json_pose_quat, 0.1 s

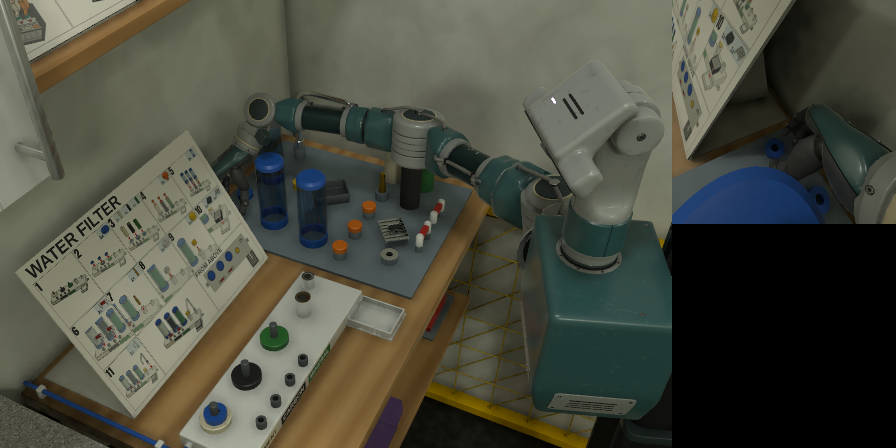R 662 -412 41, -10 29 -95, 94 34 1, 27, tips 15 17 124, 15 76 125, 7 43 74, -10 40 66, -22 39 59. Base. Camera 282 708 962, 10 -76 -64, -99 -12 -2
{"arm": {"position": [0.662, -0.412, 0.041], "rotation": [0.126, -0.568, -0.808, -0.092], "gripper": 0.027, "thumb": [0.015, 0.017, 0.124], "index": [0.015, 0.076, 0.125], "middle": [0.007, 0.043, 0.074], "ring": [-0.010, 0.040, 0.066], "little": [-0.022, 0.039, 0.059]}, "base": [0.000, 0.000, 0.000]}

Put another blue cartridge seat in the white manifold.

{"arm": {"position": [0.661, -0.409, 0.026], "rotation": [0.125, -0.569, -0.808, -0.092], "gripper": 0.029, "thumb": [0.015, 0.016, 0.125], "index": [0.015, 0.077, 0.125], "middle": [0.007, 0.044, 0.074], "ring": [-0.010, 0.040, 0.065], "little": [-0.021, 0.039, 0.059]}}
